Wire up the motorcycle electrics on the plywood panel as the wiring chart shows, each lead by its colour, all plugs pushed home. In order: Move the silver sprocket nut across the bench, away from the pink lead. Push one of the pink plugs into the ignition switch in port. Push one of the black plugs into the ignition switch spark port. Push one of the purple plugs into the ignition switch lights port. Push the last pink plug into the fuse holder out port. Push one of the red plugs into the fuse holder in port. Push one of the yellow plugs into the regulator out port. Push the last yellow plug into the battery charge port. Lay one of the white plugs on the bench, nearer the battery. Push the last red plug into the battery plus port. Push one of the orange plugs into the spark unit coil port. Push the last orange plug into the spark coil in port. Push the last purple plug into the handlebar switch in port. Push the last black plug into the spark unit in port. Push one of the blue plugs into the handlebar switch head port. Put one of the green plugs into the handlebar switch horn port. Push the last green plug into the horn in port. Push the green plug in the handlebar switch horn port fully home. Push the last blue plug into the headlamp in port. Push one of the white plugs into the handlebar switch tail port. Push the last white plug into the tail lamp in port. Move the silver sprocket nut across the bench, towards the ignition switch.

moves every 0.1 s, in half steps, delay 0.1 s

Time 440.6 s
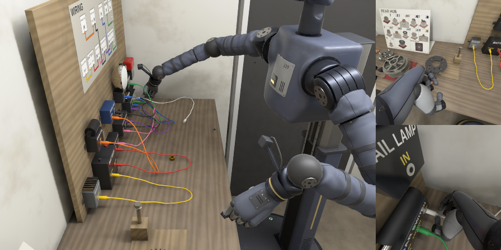C531 R440690632449583476500528596005t517532606i518562608m507543574r490540566l478539559e537609611 L536652390486584552584483551010t518471607i517435608m507457574r490460566l479461559e635643385

Rt500504500i501494499
Ri500494500
Rt500497500i500495500
Rt500497500i500497500
Rt501502498i501497497m499500499r500500499l500501499
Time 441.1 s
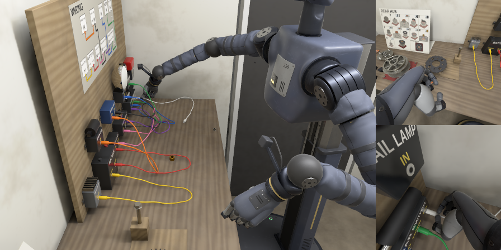C531 R440690632449583476500528596000t517533607i519554609m507543574r490540566l479539560e537609611 L536652390486584552584483551010t518471607i517435608m507457574r490460566l479461559e635643385

Rt501509495i502493494m500500497r500500497l500500498
Rt502515492i503487491m500500497l501500497
Rt501511495i502490494m500500497r500500497l501500497
R499500497t501510495m500500497r500500497
Rm500500497r500500497l500500498
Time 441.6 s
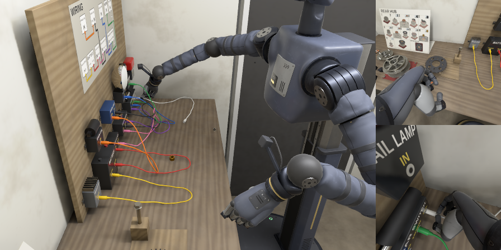C531 R440690632449583476500528596000t518536606i519553607m506543570r490540562l479539556e537609611 L536652390486584552584483551010t518471607i517435608m507457574r490460566l479461559e635643385

Rt501511494m500500497r500500497l500500498
Rm500500497l500501498
Rm500500497r500501497l500501498
R498500499i502489493m500500497l500501498
R494498499t501512494m500501498r500501498l500501498
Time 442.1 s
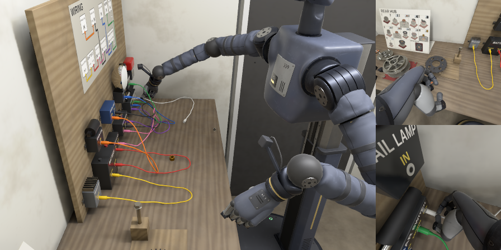C531 R440690632449583476500528596000t518536606i519553607m507543565r490541558l479540553e537609611 L536652390486584552584483551010t518471607i517435608m507457574r490460566l479461559e635643385

R488498497t502513493i503488492m500501498
R483496494t502514492i502487491m500501499r500501499l500501499
R478496495m500501499e482498486
R476498494r499501499
R475498493r499501499
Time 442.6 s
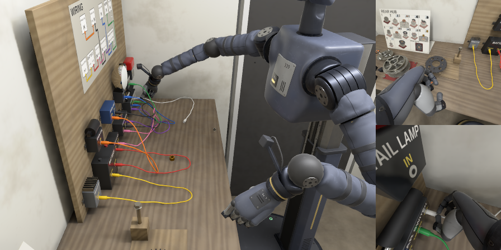C531 R439690633450583477501527596000t517536606i519553607m507545563r490542556l478542551e535609609 L536651390486584552585483551010t518471607i517435608m507457574r490460566l479461559e635643385

R472500494 L496502500
hold
R476500494 L494502499
R483500494
R489502495
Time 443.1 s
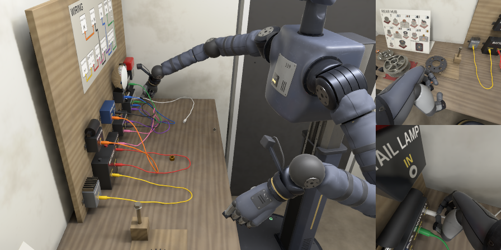C531 R439690633450583477501527596000t517536606i519553607m507545563r490542556l478542551e535609610 L537651390486584552585483551010t518471607i517435608m507457574r490460566l479461559e635643386

R495502496
R498502495
R497502497t502515492i503486491r500501500 L496500500
R497500497500500500500 L496500500
hold
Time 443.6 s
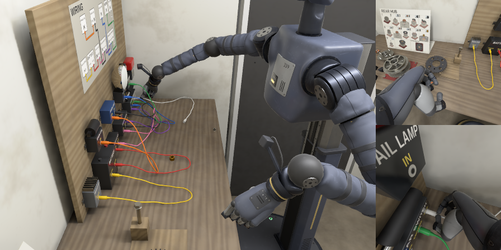C531 R439690632449583477500528596000t517536606i519553608m507545563r490543556l478542551e536609611 L536651390486584552584483551010t518471607i517435608m507457574r490460566l479461559e635643385

Rt502516491i503485490
hold
L500500500
Rt502514491i503487491m500500501
Rt501506496i501497496m500499505r500499504l501499503
R498502499t501496499i499508499m500498509r500497508l501498507
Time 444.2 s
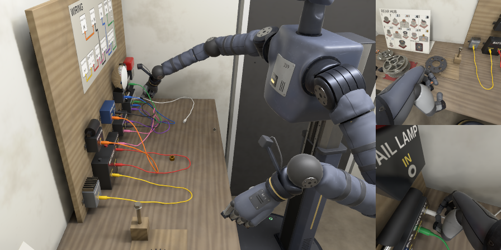C531 R439690632449583477501528596000t517536606i519553608m507545563r490543556l478542551e536609611 L536651390486584552584483551010t518471607i517435608m507457574r490460566l479461559e635643385

Rt500492501i498512500m500499505r500498505l500498505
Rt500490503i498512501m500500502
Rt500495501i499506501m500500502r500500502l500500502
Ri500501500m500500504
Rr500500502
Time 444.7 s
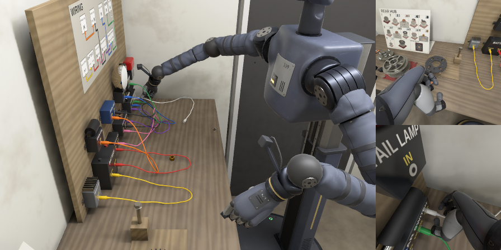C531 R439690632449583477500528596011t517528607i517566608m507543572r490540564l478539558e536609610 L536651390486584552584483551010t518471607i517435608m507457574r490460566l479461559e635643385

Rr500500502l501500501
hold
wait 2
R506494501
R516484503
R528476506
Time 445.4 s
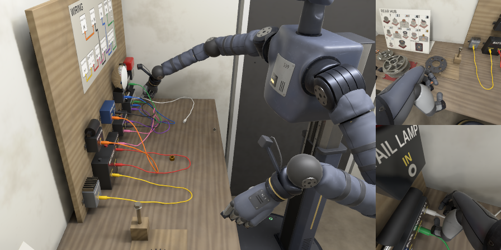C531 R440689632449583477501527596011t518528607i518565608m507543574r490540566l479539559e538607612 L536652390486584552584483551010t518471607i517435608m507457574r490460566l479461559e635643385

R540472503500498500500
R548470491500488500500
R551470475502474501500
R551470459502464501500 L500500500
R547470449502462501500
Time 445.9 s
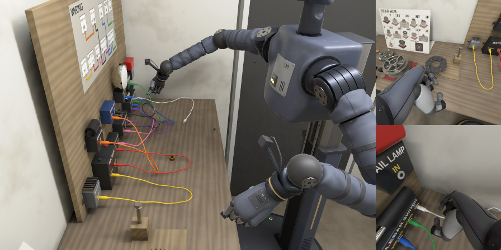C531 R452682629452583471488526596011t518528607i518565608m507543574r490540566l479539559e552598623 L536651390486584552584483551010t518471607i517435608m507457574r490460566l479461559e635643385

R540468441502462501500
R534466434502462501500
R532464429502462501500
R533462423502462501500
R531460415502462501500
